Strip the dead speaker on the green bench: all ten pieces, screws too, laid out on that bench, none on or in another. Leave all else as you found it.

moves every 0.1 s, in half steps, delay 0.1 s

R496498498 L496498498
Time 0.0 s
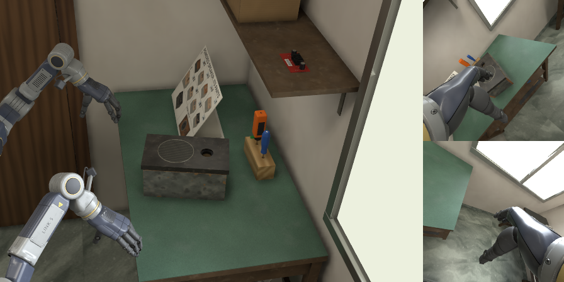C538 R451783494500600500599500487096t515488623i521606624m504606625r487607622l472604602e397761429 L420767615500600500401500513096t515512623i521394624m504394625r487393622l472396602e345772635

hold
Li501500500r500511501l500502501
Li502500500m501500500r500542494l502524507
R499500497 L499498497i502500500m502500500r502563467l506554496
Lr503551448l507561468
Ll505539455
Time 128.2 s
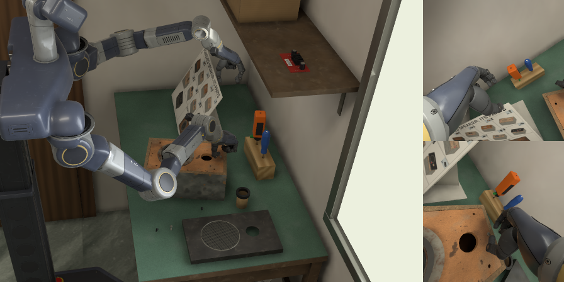C538 R527816632503600502572497569009t518530606i518564608m507543574r490540566l479539560e474772541 L530764682500600500402500479052t515487625i524420625m506420626r490460566l479461559e431738691

R496514496
R497516497
R498518496
R497516497
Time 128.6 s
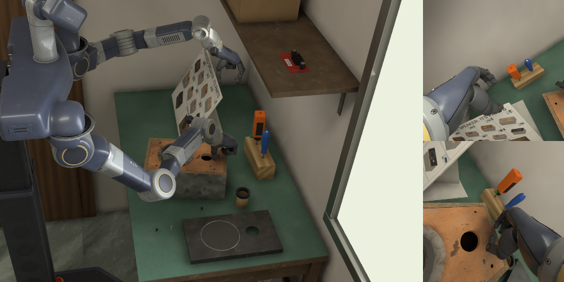C538 R527819631503600502572497569009t518530606i518564608m507543574r490540566l479539560e473772541 L530764682500600500402500479052t515487625i524420625m506420626r490460566l479461559e431738691

R497512497
R499506499
R499502499
hold
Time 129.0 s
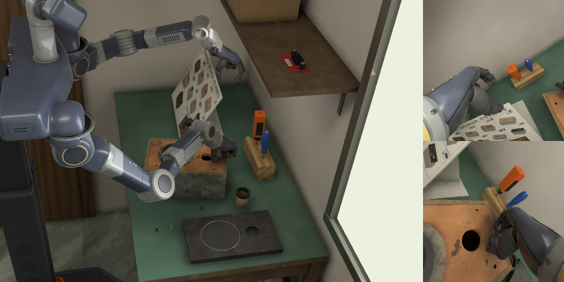C538 R527821631503600502572497569009t518530606i518564608m507543574r490540566l479539560e472773541 L530764682500600500402500479052t515487625i524420625m506420626r490460566l479461559e431738691

hold
R497498497t500505500i501495500
R497496497
Ri501495500
R499498499i500495500
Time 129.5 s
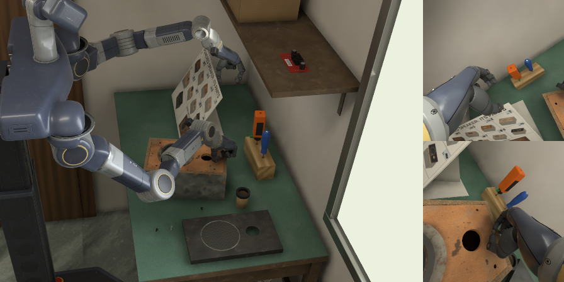C538 R527821631503600502572497569003t518534606i518560608m507543574r490540566l479539560e472773541 L530764682500600500402500479052t515487625i524420625m506420626r490460566l479461559e431738691

Ri500495500
Rt500501500i500495500
Rt500499500i500499500
Rt501502499i501497498m500500498r500500499l500500499
R498500496503494500500t501505497i501495496m500500497r500500497l500500497
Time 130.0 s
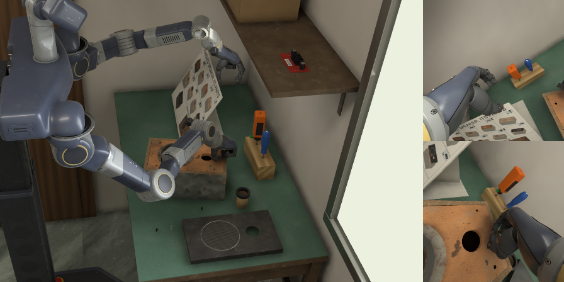C538 R527821632503600502572497569000t518535606i519556608m507543574r490540566l479539560e472773541 L530764682500600500402500479052t515487625i524420625m506420626r490460566l479461559e431738691

R498498496503490500500t500506497i501494496m500500497l501500497
R497498497500488500500t500507497i501493497m500500497r500500497
R497498497500486500500m500500497r500500497l501501497
R497498497500484500500t501505499m500500497
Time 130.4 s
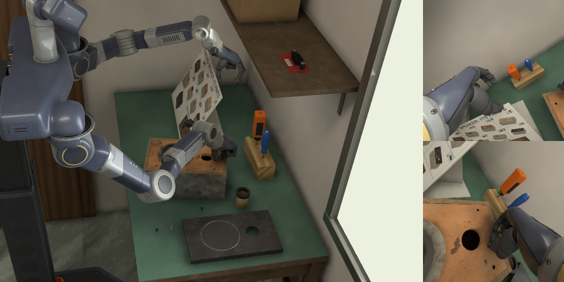C538 R527821632502600503568496574000t517537605i519554607m507544571r490540563l479539557e473773540 L530764682500600500402500479052t515487625i524420625m506420626r490460566l479461559e431738691

R497498497500482500500t501505498m500500497r500500497l500500498
R496498499500480500500t502505498m500500497r500501497l500500498
R496496499500482500500i502493496m500500497l500500498
R497494497500484500500m500500497r500501498l500501498
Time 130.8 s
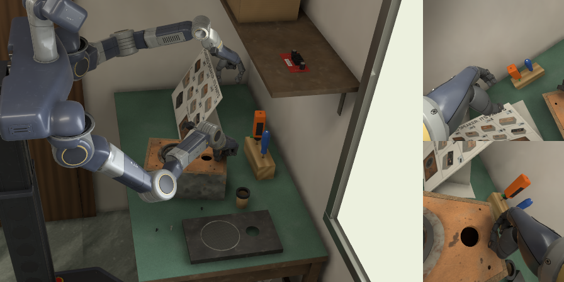C538 R527821632502600503557496582000t517537605i519554608m507544567r490540559l479540554e474772539 L530764682500600500402500479052t515487625i524420625m506420626r490460566l479461559e431738691

R496492499500484500500
R494490497500486500500i500493496m500501498r500501498l500501499
R494490497501488499500t502507497i500492496l500501499
R497492497501492499500t501505498i499495498m500501498l500501499
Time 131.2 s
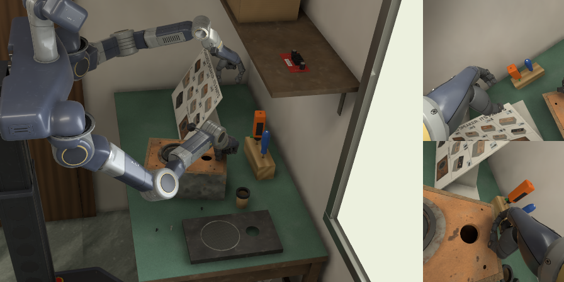C538 R527820632501600503548497588000t517537606i520554607m507544564r490541557l478541552e475771539 L530764682500600500402500479052t515487625i524420625m506420626r490460566l479461559e431738691

Rt501504498i500496499r499501499
Rt501503498i500498499m499500500r499501500
Rt500502500i500498500m500500502r500500501l501500501
Rt500503499i500497499r500500501
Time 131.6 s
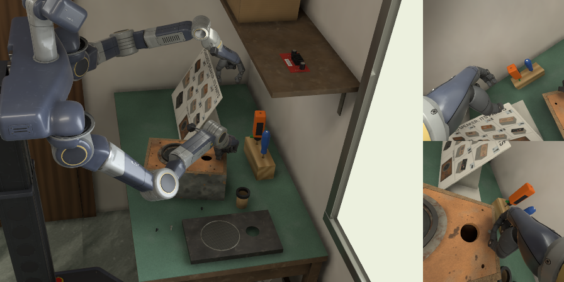C538 R527819632502600504544496590000t518539605i519551606m507545562r490543556l478542551e475770539 L530764682500600500402500479052t515487625i524420625m506420626r490460566l479461559e431738691

Ri501496499m500500501
Rt501505498i501495498m500500499r500501499l500500499
Rt501506497i501494497
Rt501508496i501493496
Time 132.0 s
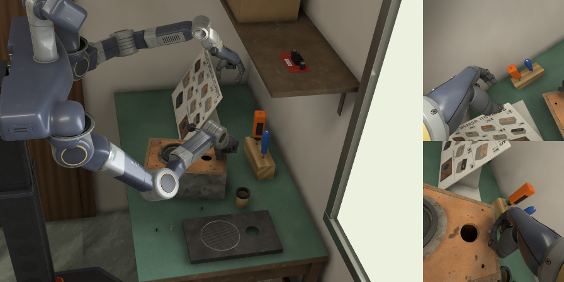C538 R527819632502600504544496590000t518539605i520550607m507545564r490543557l479542552e475770539 L530764682500600500402500479052t515487625i524420625m506420626r490460566l479461559e431738691

hold
Rt501505498i501497498m500501499r500501499l500501499
Rt500501499i500501499m500500501r500500501l500500501
R500496497t500494501i499509501m500499507r500500504l501497503
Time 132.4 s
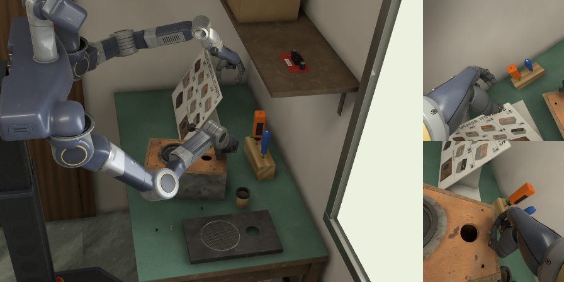C538 R527819632502600504544496589000t518539606i520550607m507545563r490543556l478542551e475770539 L530764682500600500402500479052t515487625i524420625m506420626r490460566l479461559e431738691

Rt500489502i498515501m500499508r500497506l501497508
R497496497500498500500t500489502i498513501m499501507r500497508
R496498499500490500500t500494500m500500506
R494498497500482500500i499502500m500499504r500499504l500500502
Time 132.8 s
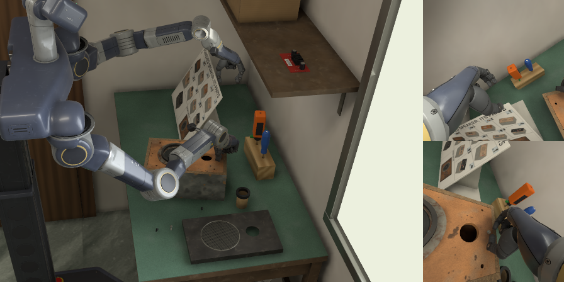C538 R527819632502600504544496590008t518530607i519563608m506544570r490541562l479539557e475770539 L530764682500600500402500479052t515487625i524420625m506420626r490460566l479461559e431738691

R494500497500476500500r500500502
R493500499500474500500t500501500i500499500
R493500499500476500500
R491500497500476500500
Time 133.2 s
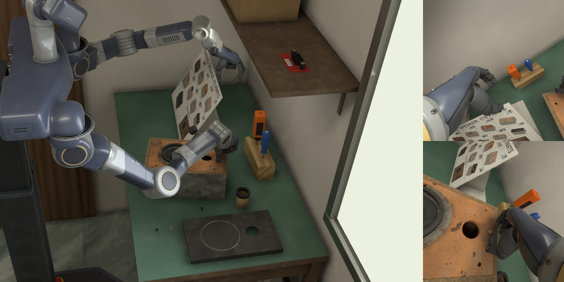C538 R526819632501600504529496596011t518529607i518565608m506543574r490540566l479539559e476769540 L530764682500600500402500479052t515487625i524420625m506420626r490460566l479461559e431738691

R491500497500476500500
R493500499500476500500
R494502497500482500500
R496502499500490500500
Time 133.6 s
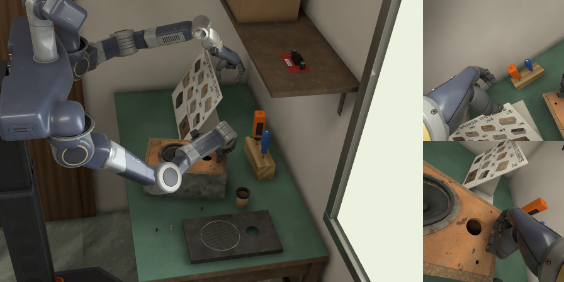C538 R525819632501600503511497599009t518530607i518565608m506543574r490540566l479539559e477767543 L530764682500600500402500479052t515487625i524420625m506420626r490460566l479461559e431738691

R497500497500496500500
hold
hold
hold
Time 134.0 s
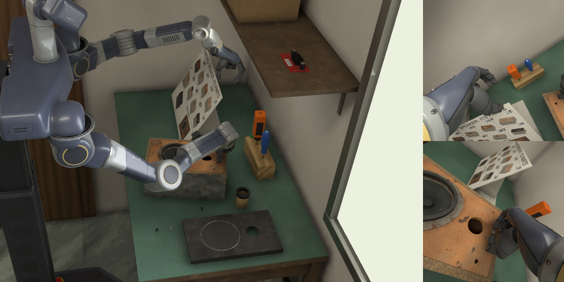C538 R525820632500600503506497600009t518530607i518565608m506543574r490540566l479539559e477766544 L530764682500600500402500479052t515487625i524420625m506420626r490460566l479461559e431738691

R498500496t500503500i500496500
R497502497t500504500i500495500
Ri500495500
R497498497t500503500i501495500
Ri501495500
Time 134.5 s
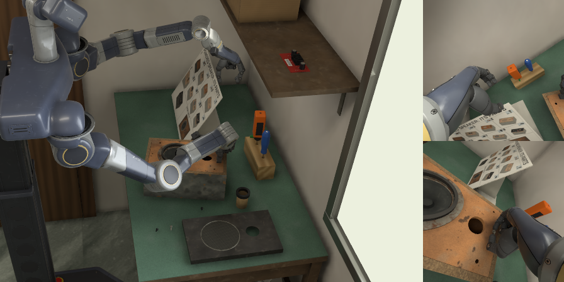C538 R525820632500600503506497600003t518533607i518560608m506543574r490540566l479539559e477766544 L530764682500600500402500479052t515487625i524420625m506420626r490460566l479461559e431738691

Rt500502500i501495500
Rt500502500i500495500
Rt500500499i500499499
Rt500501498i500498498m500500497r500500497l500500498
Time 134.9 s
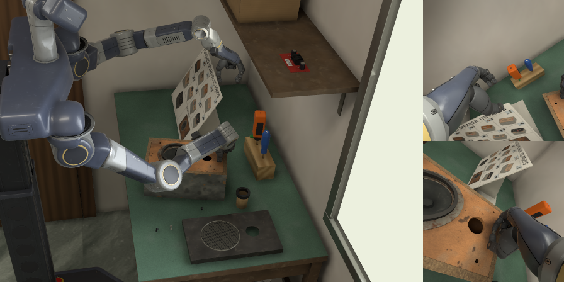C538 R525820632500600503506497600000t517535607i519555609m506543574r490540566l479539559e477766544 L530764682500600500402500479052t515487625i524420625m506420626r490460566l479461559e431738691

hold
Rt501504499i501496499m500500497r500500497l501500497
Rm500500497r500500497
Rm500500497l501501498
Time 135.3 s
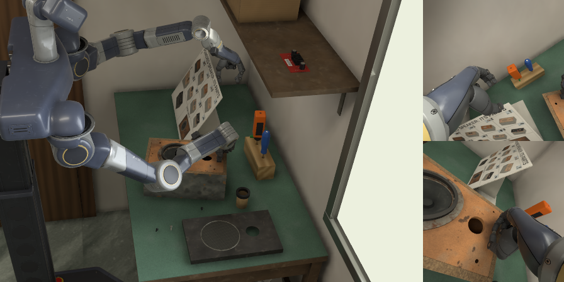C538 R525820632500600503506497600000t518535606i519555608m507543571r490540563l479539557e477766544 L530764682500600500402500479052t515487625i524420625m506420626r490460566l479461559e431738691

Rt500503499m500500497r500501498
Ri500497498l500501499
hold
Rt500502499i500498499
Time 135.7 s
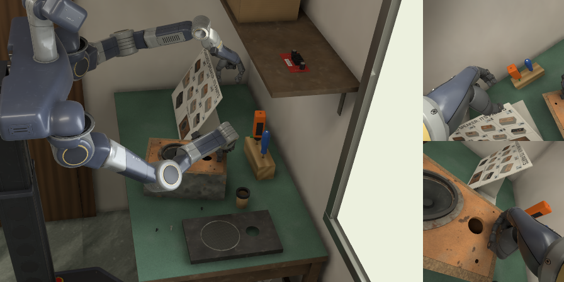C538 R525820632500600503506497600000t517535607i519555608m507543568r490541561l479540555e477766544 L530764682500600500402500479052t515487625i524420625m506420626r490460566l479461559e431738691

Rt500501500i500499500
Rt500499500i500501500
Rt500498500i500502500
Rt500496501i500503500
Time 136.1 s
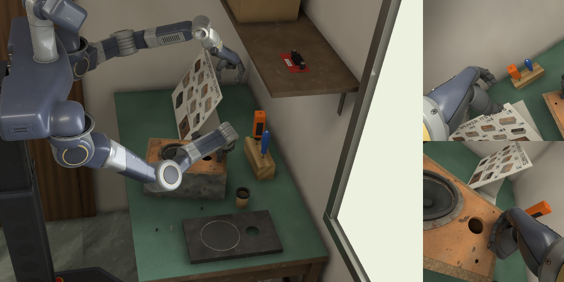C538 R525820632500600503506497600001t517534607i519556609m507543568r490541561l479540555e477766544 L530764682500600500402500479052t515487625i524420625m506420626r490460566l479461559e431738691

Rt500496500i500504500
Rt500498500i500505500m500500502r500500501l500499501
Rt500501499m500500504r500500502l500500502
Ri499502499m500500505r500500503l500500502
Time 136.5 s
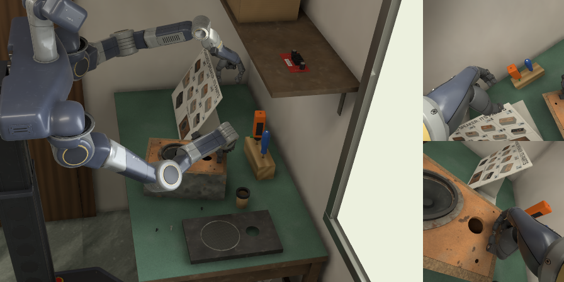C538 R525820632500600503506497600007t517530607i519561608m507543569r490541561l479540555e477766544 L530764682500600500402500479052t515487625i524420625m506420626r490460566l479461559e431738691

Rm500500504l500500502
Rr500500502l500500502
Rr500500502
Rm500500501l500500501
hold
Rr500500501l500499501
hold
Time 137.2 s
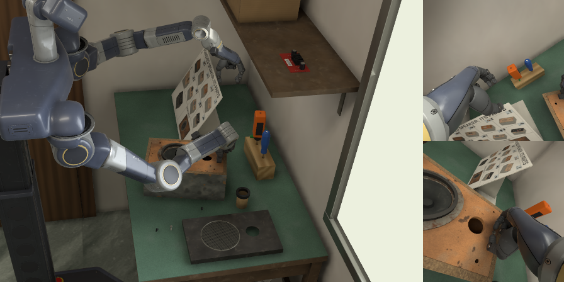C538 R525820632500600503506497600006t517532606i518562608m507543574r491541566l478539559e477766544 L530764682500600500402500479052t515487625i524420625m506420626r490460566l479461559e431738691

hold
hold
Rl501500500
R497496497
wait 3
R498498496
hold
R500498497
hold
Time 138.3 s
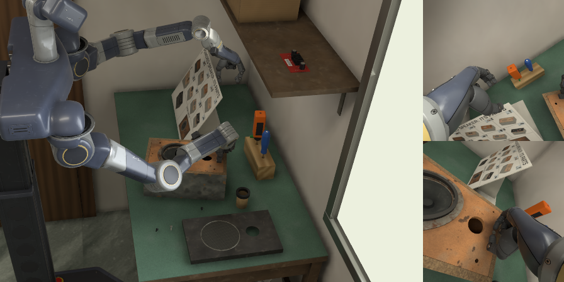C538 R525820632500600503506497600006t517532606i518562608m507543574r491541566l479539559e477766544 L530764682500600500402500479052t515487625i524420625m506420626r490460566l479461559e431738691

hold
hold
Rt500505500i500495500
hold
hold
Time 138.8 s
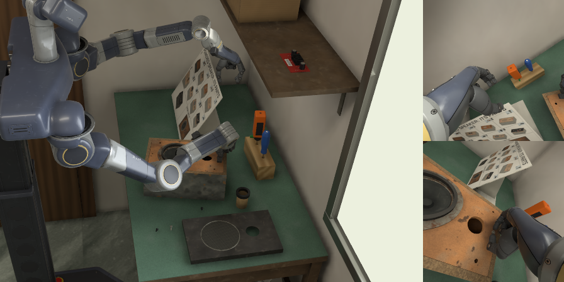C538 R525820632500600503506497600002t517534606i518560608m507543574r491541566l479539559e477766544 L530764682500600500402500479052t515487625i524420625m506420626r490460566l479461559e431738691

Ri500495500
Rt500497500i500499500
Rt501499498i501498498m500500498r500500498l500500499
Rm500500497r499500497l500500497
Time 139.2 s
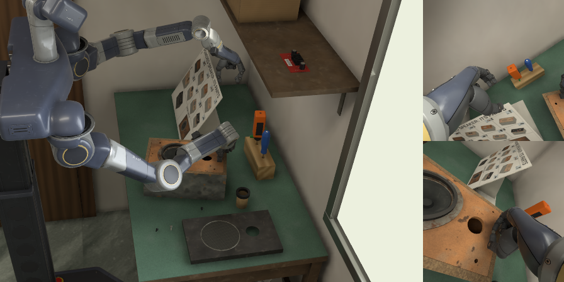C538 R525820632500600503506497600000t517534607i518557608m507543574r491541566l479539559e477766544 L530764682500600500402500479052t515487625i524420625m506420626r490460566l479461559e431738691

Rt500503499i500497499m500500497
Rm500500497r500500497l500500497
Rt500502500i500498500m500500497r500500497l500501498
Ri500498499
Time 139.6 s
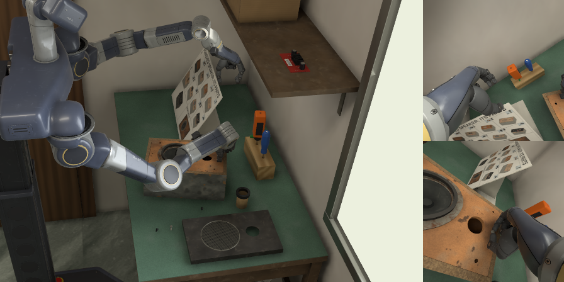C538 R525820632500600503506497600000t517535606i519555607m507543570r490541562l479539556e477766544 L530764682500600500402500479052t515487625i524420625m506420626r490460566l479461559e431738691

Rt500502499m500501498r500501498l500501499
hold
hold
hold
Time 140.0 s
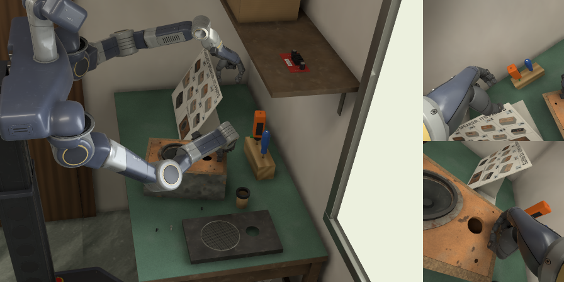C538 R525820632500600503506497600000t517536606i519555607m507544568r490541560l478540555e477766544 L530764682500600500402500479052t515487625i524420625m506420626r490460566l479461559e431738691

R496496496
Ri500499500
R496494496t500502501i500498501m499499507r500499506l501499505
Rt500503501i500497501
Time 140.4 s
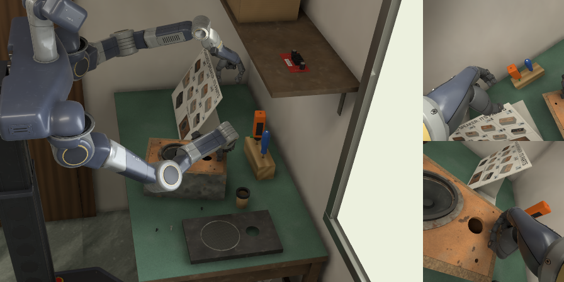C538 R525820632500600503506497600000t517537605i519553607m507544568r490541560l478540555e477766544 L530764682500600500402500479052t515487625i524420625m506420626r490460566l479461559e431738691

Rt500504501
Rt500504500m500501502
R497496497t500496500i499506500
R493492499t500489501i498512499
R487488499
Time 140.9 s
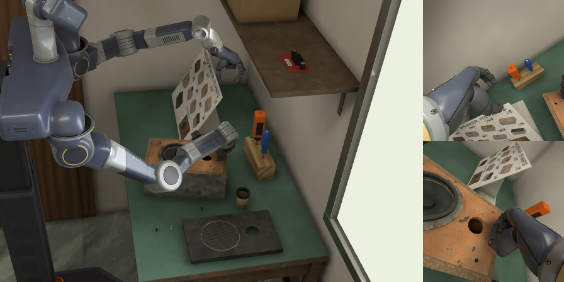C538 R524819632500600503506497600000t517540606i519553608m506543574r490540566l479539559e477766543 L530764682500600500402500479052t515487625i524420625m506420626r490460566l479461559e431738691

Ri499507500
R494496497t500498499
hold
hold
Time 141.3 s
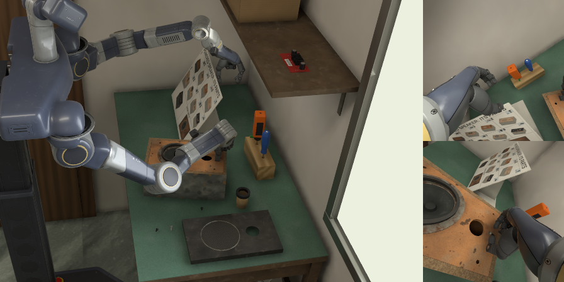C538 R523818632500600503506497600009t517530606i518564608m506544575r490540566l479539559e477767543 L530764682500600500402500479052t515487625i524420625m506420626r490460566l479461559e431738691

hold
R499500499500494500500
R499502499500490500500
R499506499500490500500
R499510499500490500500
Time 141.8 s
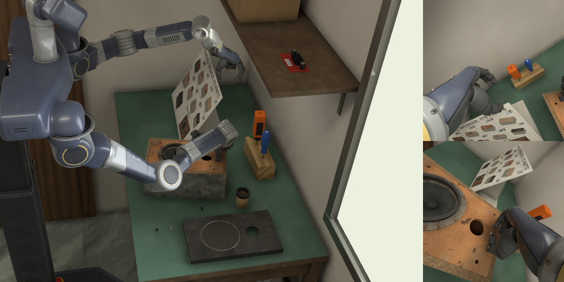C538 R523818632500600503501497600009t517530606i518564608m506544575r490540566l479539559e478766544 L530764682500600500402500479052t515487625i524420625m506420626r490460566l479461559e431738691

R499510499501492501500
R497508497
R497506497501498499500
R497506497
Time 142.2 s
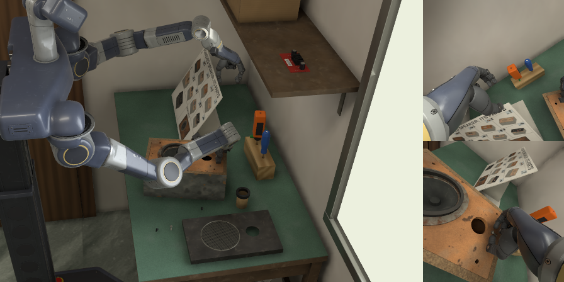C538 R523821633499600503497497600009t517530606i518564608m506544575r490540566l479539559e478765546 L530764682500600500402500479052t515487625i524420625m506420626r490460566l479461559e431738691

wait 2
Rt500500501
hold
Rt500504501i500496500
Ri500495500
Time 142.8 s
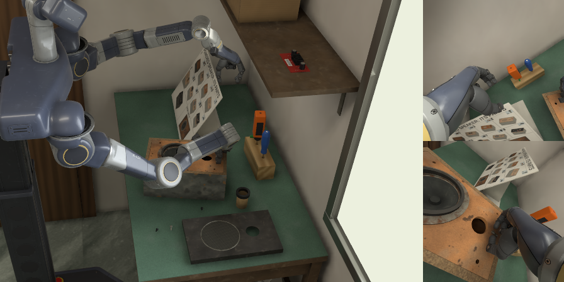C538 R523821633500600504496496600009t517530606i518564608m506544575r490540566l479539559e477765546 L530764682500600500402500479052t515487625i524420625m506420626r490460566l479461559e431738691

Rt500504500
Ri500495500
Rt500502500i500495500
hold
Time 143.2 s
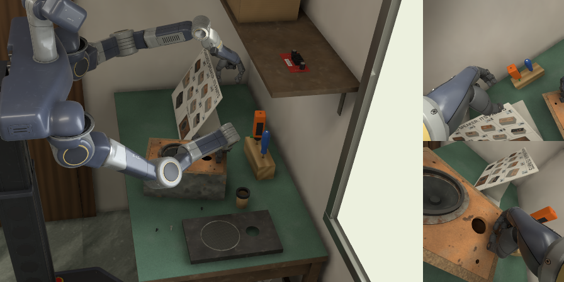C538 R523821633500600504496496600003t517534606i518560608m506544575r490540566l479539559e477765546 L530764682500600500402500479052t515487625i524420625m506420626r490460566l479461559e431738691

Rt500502500i500501500
Rt500503500i500501500
hold
Rt500503500
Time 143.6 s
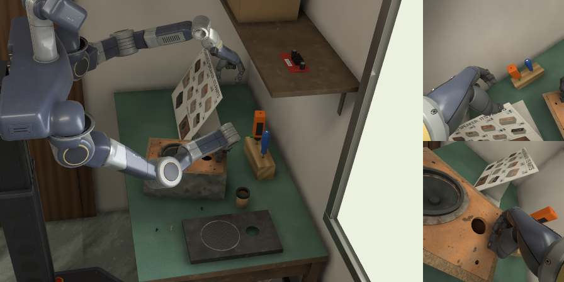C538 R523821633500600504496496600000t517536606i518558608m506544575r490540566l479539559e477765546 L530764682500600500402500479052t515487625i524420625m506420626r490460566l479461559e431738691

Rt500499499i500498499m500500499
Rt501500499i501496499m500500497r500500497l500500498
hold
R497500494m500500497r500500497l500500497
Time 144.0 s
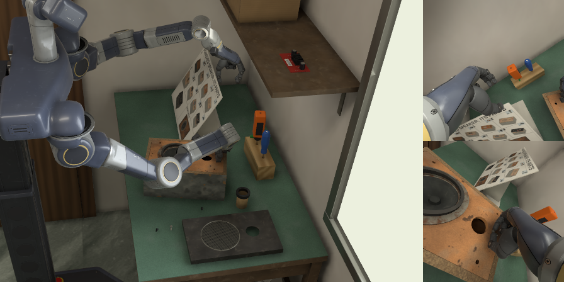C538 R523821633500600504496496600000t517537605i519558607m506544573r490540565l479539559e477765546 L530764682500600500402500479052t515487625i524420625m506420626r490460566l479461559e431738691

Rt500502500m500500497r500500497
Rm500500497r500500497l500500498
Rm500500497l500501498
Rt500502499m500500497r500501498
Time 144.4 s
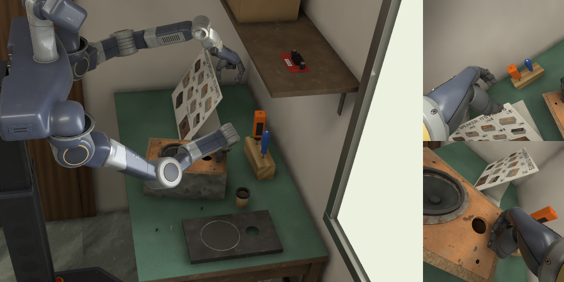C538 R523821633500600504496496600000t518537606i519556607m506544569r490540561l479540556e477765546 L530764682500600500402500479052t515487625i524420625m506420626r490460566l479461559e431738691

Rl500501498
hold
hold
hold
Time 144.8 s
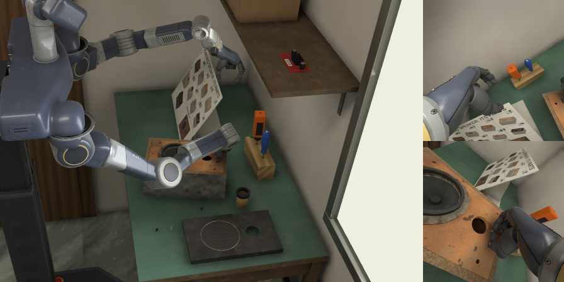C538 R523821633500600504496496600000t518538605i519556607m506544567r490541559l478541554e477765546 L530764682500600500402500479052t515487625i524420625m506420626r490460566l479461559e431738691

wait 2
Rt500501500i500499500
Rt500500501i500499500
Rt500498500i500502500
Rt500497500i500503500
Rt500495501i500505500
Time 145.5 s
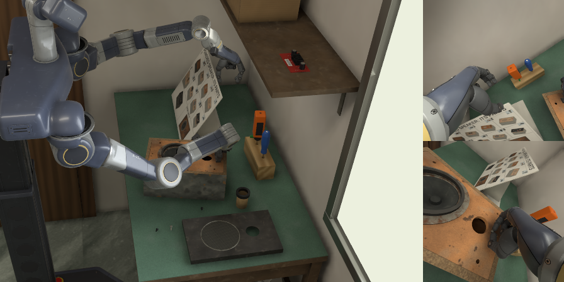C538 R523821633500600504496496600000t517537606i519556607m506544567r490541559l478541553e477765546 L530764682500600500402500479052t515487625i524420625m506420626r490460566l479461559e431738691

Rt500493502i499506501m500500502r500500502l500500501
Rt500492502i498507501m500500505l501498503
Rt500493502m500500506
Rt500494501i499502500r500500502l501499503
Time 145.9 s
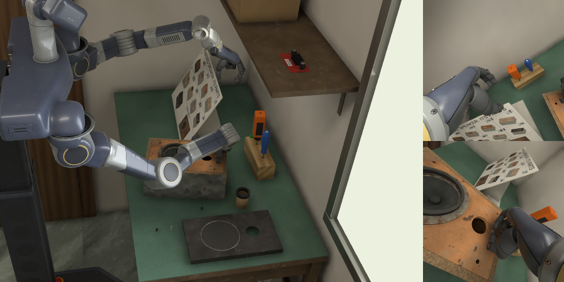C538 R523821633500600504496496600007t517532606i518563607m506544569r490541561l478540555e477765546 L530764682500600500402500479052t515487625i524420625m506420626r490460566l479461559e431738691

R498500496i500499500m500500503l500500502
Rt500499501r500499504l500500503
R498498496t500503500i500497499m500500499r500499501l500501500
R498496496m500500497r499500498l500501498
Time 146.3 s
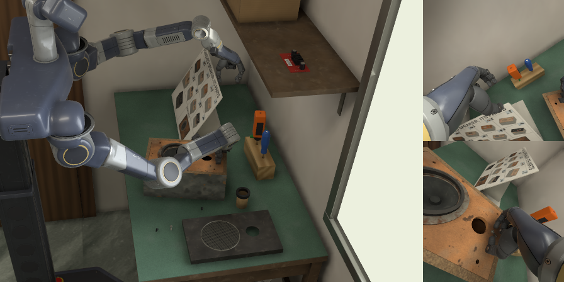C538 R523821633500600504496496600011t517528606i518564608m506544574r490541563l479539558e477765546 L530764682500600500402500479052t515487625i524420625m506420626r490460566l479461559e431738691

Rt500503499i500498499m500500497
R496494499t500500501i500501501m500500502r500500502l500500502
R493494499t500499501m500500502r500499503l501499503
Rm500500502
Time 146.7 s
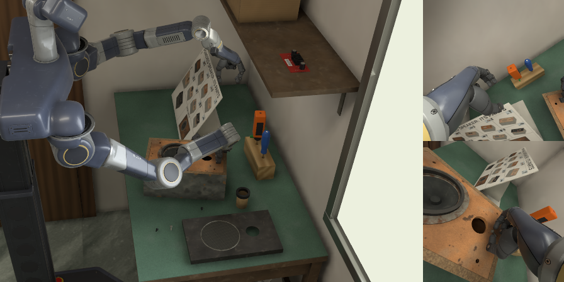C538 R523821633500600504496496600007t517531606i518562607m506543571r490541562l478540557e477765546 L530764682500600500402500479052t515487625i524420625m506420626r490460566l479461559e431738691

R496498496m500500502r500500502
hold
Rm500500501
hold
R497498497500504500500
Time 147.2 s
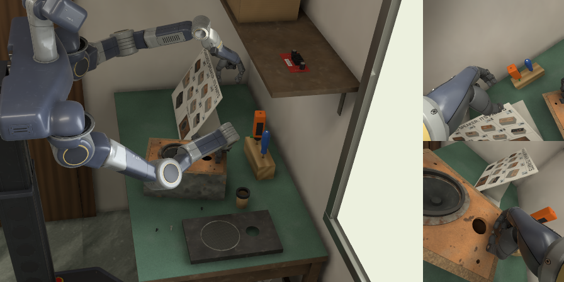C538 R523821633500600504496496600009t517530607i518564608m506543574r490540566l479539559e477765545 L530764682500600500402500479052t515487625i524420625m506420626r490460566l479461559e431738691

R498494496500510500500
R501492496500518500500
R501494496500524500500
R501498496500526500500
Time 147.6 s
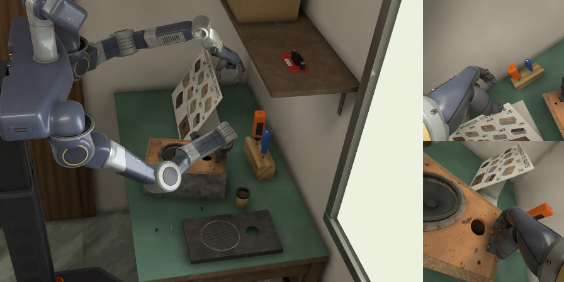C538 R523820632500600503506497600009t517530607i518564608m506543574r490540566l479539559e477767544 L530764682500600500402500479052t515487625i524420625m506420626r490460566l479461559e431738691

R501500496500528500500
R503498494500528500500
R503498494500528500500
R503500494501526499500
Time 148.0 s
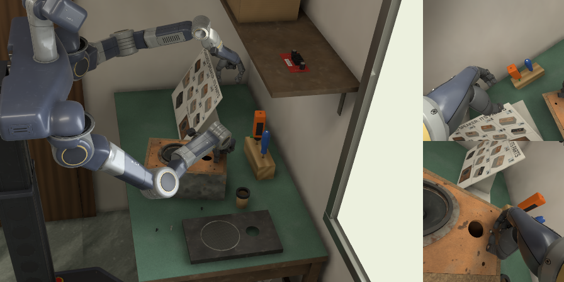C538 R524820632500600503527497596009t517530607i518564608m506543574r490540566l479539559e475770541 L530764682500600500402500479052t515487625i524420625m506420626r490460566l479461559e431738691

R501502496501520499500
R500506497500512500500
R499506499
R497506497
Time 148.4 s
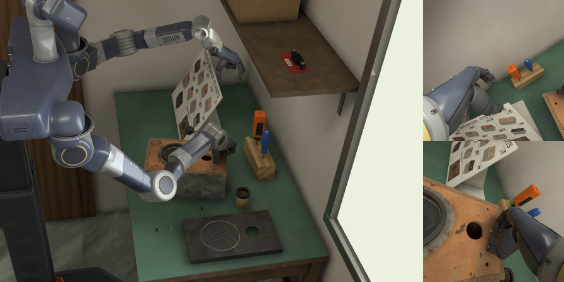C538 R525821632501600504539496592009t517530607i518564608m506543574r490540566l479539559e474772539 L530764682500600500402500479052t515487625i524420625m506420626r490460566l479461559e431738691

R497504497
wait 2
Rt500505500i500495500
R497502497
Ri500495500
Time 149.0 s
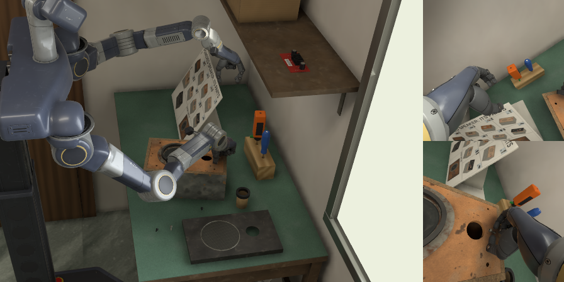C538 R525821632501600504539496592008t517531606i518563608m506543574r490540566l479539559e474772539 L530764682500600500402500479052t515487625i524420625m506420626r490460566l479461559e431738691

Ri500495500
Ri500495500
Rt500501500i500495500
Rt500502500i500495500
